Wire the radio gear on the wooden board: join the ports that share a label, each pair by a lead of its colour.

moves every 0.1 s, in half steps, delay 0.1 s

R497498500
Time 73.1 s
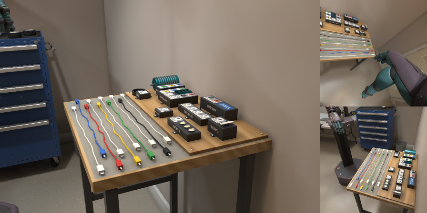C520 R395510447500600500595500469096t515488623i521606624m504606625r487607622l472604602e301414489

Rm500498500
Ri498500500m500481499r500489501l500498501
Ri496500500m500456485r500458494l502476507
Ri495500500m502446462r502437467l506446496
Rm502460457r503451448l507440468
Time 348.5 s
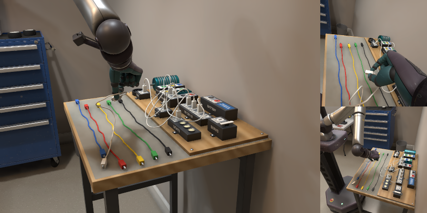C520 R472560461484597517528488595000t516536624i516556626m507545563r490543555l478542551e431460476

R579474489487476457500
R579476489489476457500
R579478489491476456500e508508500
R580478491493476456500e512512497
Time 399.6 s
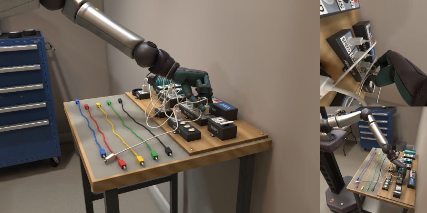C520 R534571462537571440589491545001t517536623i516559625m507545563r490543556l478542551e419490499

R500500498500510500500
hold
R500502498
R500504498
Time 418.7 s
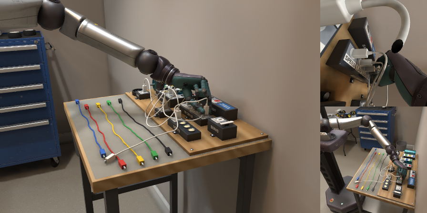C520 R534575464530569434596479521000t507539622i517559625m507545563r490543556l478542551e413505503

hold
hold
R498504494
R500502494
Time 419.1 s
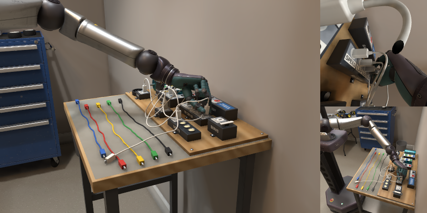C520 R534575464530569434595479521000t506540622i518559626m507545563r490543556l478542551e413505503

R502500494500504502500t511520492i502475489
R502498496
R502500496t511519493
R502500496500502500500
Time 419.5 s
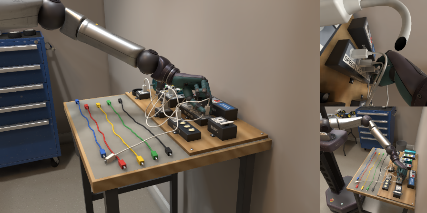C520 R534575464529569434596479520000t506539622i516559626m507545563r490543556l478542551e414505503

hold
hold
hold
R500500498500504500500i504477490e510492495
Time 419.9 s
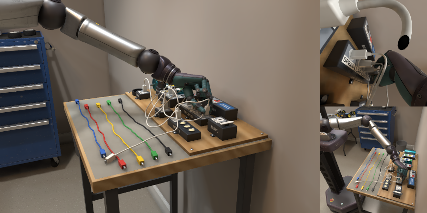C520 R534575464528569434596479519000t506538623i516558625m507545563r490543556l478542551e414505503

R502498498500506500500e508494496
R502498498500504500500
R502500498500498500500
R502500498500500500500
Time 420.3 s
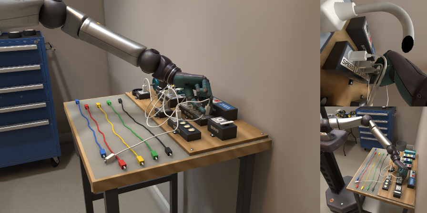C520 R534575464527569433596479517000t506538623i518557625m507545563r490543556l478542551e415504502

R502502500500504500500
R500504498500504500500
R500504498500500500500
R498504498
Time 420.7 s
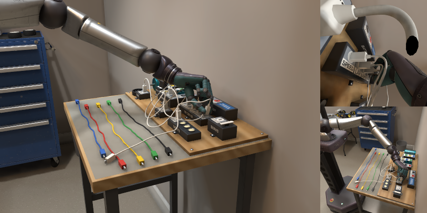C520 R535575464526569433597480516000t506538623i518557625m507545563r490543556l478542551e416504502

hold
hold
hold
R498502496
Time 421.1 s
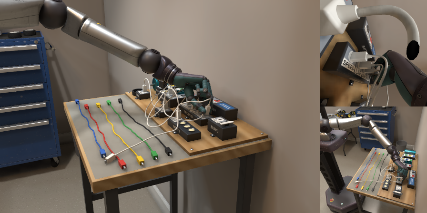C520 R534575464527569433596480517000t505538623i518557625m507545563r490543556l478542551e415504502

R498500496
Rt511514496i501484494m500499502r500499502l500499501
Rt510501500i499497498m500499506r500497504l501498506
Rt509492502i498506500m499499510r500497510l500499506
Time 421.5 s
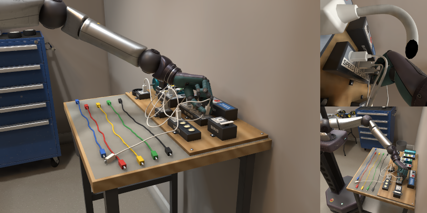C520 R534575464527569433596480517000t506538623i517558626m507544564r490542557l478541551e415504502

Rt509492502i498507500l501499507
Rt507493501i498507500m500500505
R500498498t506495500i499503500m500500503
Rt506495500
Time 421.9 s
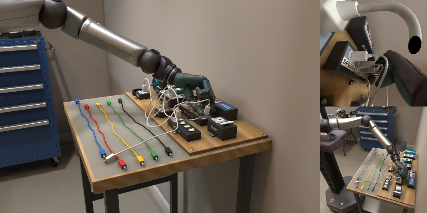C520 R534575463526569433596480517009t513531624i515565625m506544574r490540566l479539559e415504502

R500498498502498502500t506495500
R500490496509490509500t505495501
R502482492513482521500t505496501m500500499
R501478490520474529500
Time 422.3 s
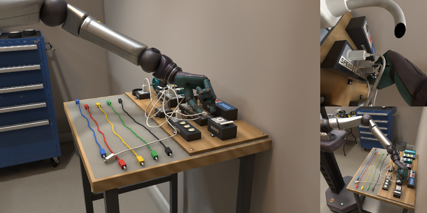C520 R535575463526571435596482519011t516528624i515565625m506544575r490540566l479539559e416502502

R503478490520472533500t502498501
R502480494520476529500t498501500
R502484498516480525500t497503500
R502490500513484521500t497503500
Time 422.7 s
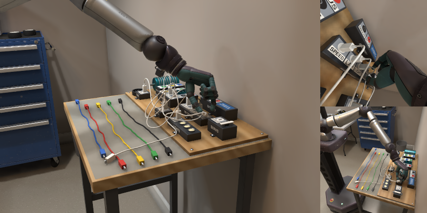C520 R535572462521581446595496531013t518526625i515565625m506544574r490540566l479539559e427479491

R502492498513486519500t498502500
R502494498509490513500
hold
hold
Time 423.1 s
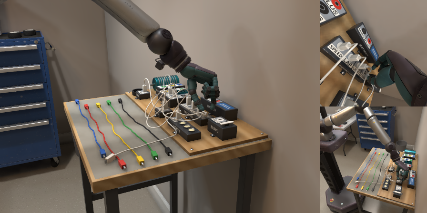C520 R535572463517586452592503539011t515529625i515565625m506544574r490540566l479539559e435466476

hold
hold
hold
R498484496504502502500
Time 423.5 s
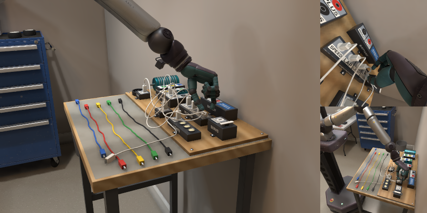C520 R535572463517586453592504539011t515529625i515565625m506544574r490540566l479539559e435466476

R498470496506506504500
R500466494516512507500
R500474492525520511500
R501480490531526512500
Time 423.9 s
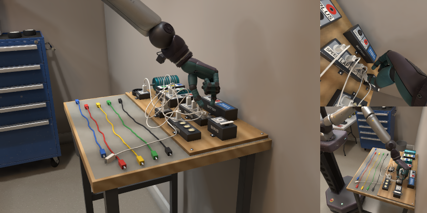C520 R535568463513589456593504536011t515529625i515565625m506544574r490540566l479539559e436463472

R501486490535528514500
R501486488537528514500
R501488488537530512500
R499488486537530510500
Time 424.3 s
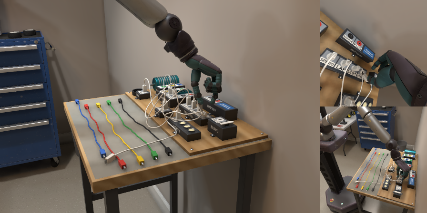C520 R535566462501596473597505522011t515529625i515565625m506544574r490540566l479539559e440458461

R499492488537530510500
R499492486537528508500
R499494486538530506500
R497496484538530504500
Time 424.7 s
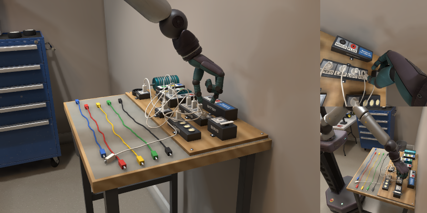C520 R535565461493600494599508506011t515529625i515565625m506544574r490540566l479539559e443455451

R497498484538530502500
R495498484538530502500
R497498484538530500500
R495498484538530500500
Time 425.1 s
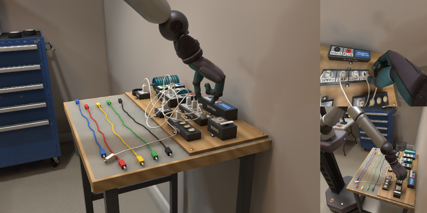C520 R534565460492598516599509491011t515529625i515565625m506544574r490540566l479539559e444454441

R495500484536530498500
R495502484536530496500
R493504484536530494500
R493506484536530494500
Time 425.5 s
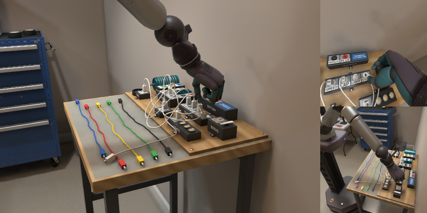C520 R534565458498593537597511477011t515529625i515565625m506544574r490540566l479539559e445453431

R493508486536530492500
R493512486532526492500
R493516488524522493500
R496512492516514495500
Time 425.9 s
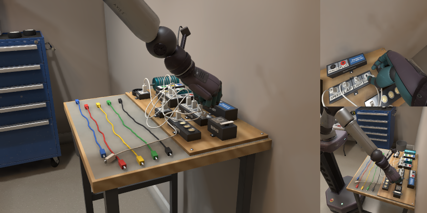C520 R534566456509584553592513464011t515529625i515565625m506544574r490540566l479539559e446454420

hold
hold
R498500500
hold
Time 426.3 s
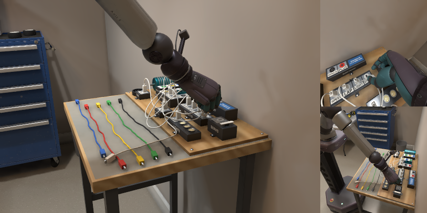C520 R534568456513581557591513460011t515529625i515565625m506544574r490540566l479539559e447457415

hold
hold
hold
R496498500
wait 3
R494510502496502504500
R490522503492504506500
R490528505492504506500
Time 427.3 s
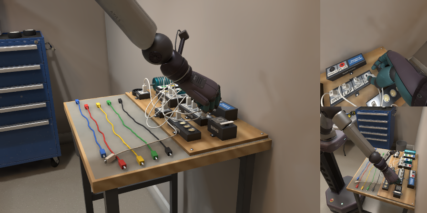C520 R533568456513582556590514459011t515529625i515565625m506544574r490540566l479539559e447457417

R490528503
R494522498
R494516496
R496508498
